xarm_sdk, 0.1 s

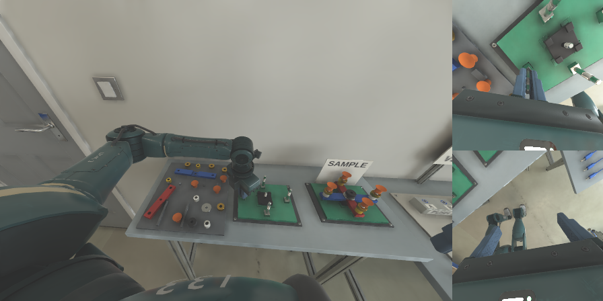R 331 -279 258, 0 0 -100, 0 -100 0, 110. L 442 124 51, 11 -4 -99, -49 -87 -2, 9. Base. Camera 108 36 505, 72 33 -61, 42 -91 0
right.set_servo_cartesian([330.8, -279.4, 258.0, -180.0, 0.0, -0.1])
right.set_gripper_position(850)
left.set_servo_cartesian([441.8, 124.1, 51.0, -179.1, -6.6, -29.5])
left.set_gripper_position(68)
base.move(0.0, 0.0, 0.0)

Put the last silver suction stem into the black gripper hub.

right.set_servo_cartesian([330.8, -279.5, 258.0, -180.0, 0.0, -0.1])
left.set_servo_cartesian([444.5, 122.3, 45.1, -179.5, -2.0, -29.5])
left.set_gripper_position(0)
base.move(-0.3, -0.1, 0.0)
